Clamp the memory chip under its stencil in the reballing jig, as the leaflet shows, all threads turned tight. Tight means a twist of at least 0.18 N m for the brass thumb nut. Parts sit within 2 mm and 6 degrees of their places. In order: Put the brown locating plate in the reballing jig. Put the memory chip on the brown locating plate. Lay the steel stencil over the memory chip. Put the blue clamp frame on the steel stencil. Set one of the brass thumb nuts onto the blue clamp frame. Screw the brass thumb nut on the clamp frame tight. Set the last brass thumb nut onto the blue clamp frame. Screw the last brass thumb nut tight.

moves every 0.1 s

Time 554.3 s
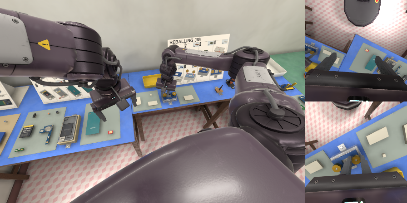C556 R520657364500600500401500517024e579567326 L470601302500600500415500448110e438489241

R500499498500471500500
R499498499500452500500
R499498500500444500500
R499499500500443500500
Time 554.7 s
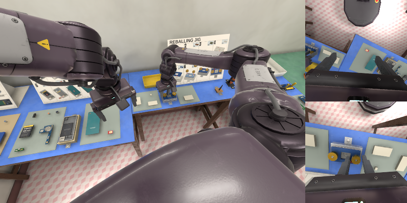C556 R520657365500600500414500449033e579565327 L470601302500600500415500448110e438489241

R500499499500442500500e496494503
R500499498501442500500
R500499498501442500500
R500499499500442500500
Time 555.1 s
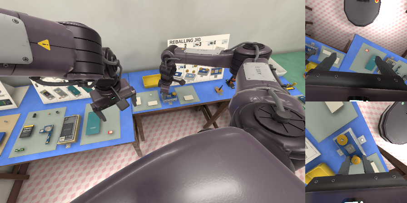C556 R520658364500600500485500401033e579563327 L470601302500600500415500448110e438489241

R500499499500442500500e496493503
R499499499500442500500
R500498499500442500500
R500499498500443500500
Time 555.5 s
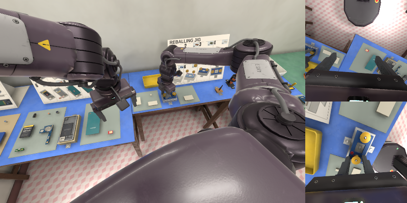C556 R520658365500600500566500425033e578561328 L470601302500600500415500448110e438489241

R500499499500443500500
R500499498500442500500e497493502
R499498499500442500500
R499498499500442500500
